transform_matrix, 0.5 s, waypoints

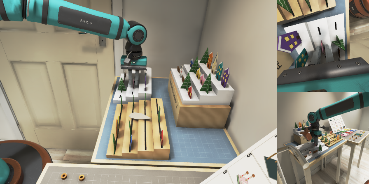R 586 457 69, 0 0 -100, -96 -27 0, 16. Camera 837 -243 475, -26 81 -53, 95 32 2
matrix: 0.269 -0.963 -0.003 0.586 -0.963 -0.269 -0.001 0.457 0.000 0.003 -1.000 0.069; gripper: 0.016

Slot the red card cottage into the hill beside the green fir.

matrix: 0.271 -0.963 -0.001 0.589 -0.963 -0.271 0.001 0.452 -0.001 0.001 -1.000 0.104
